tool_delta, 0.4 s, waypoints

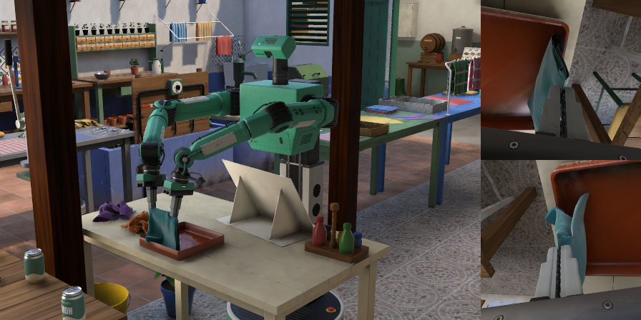R -338 720 2227, 3 96 -28, 66 20 72, 2. L -246 722 2144, -19 98 -10, -67 -20 -72, 3. Base. Camera 887, 0 24 97, 100 1 0

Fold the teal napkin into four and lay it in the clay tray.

R502525510503500499498 L501473510498500500497 B500500500
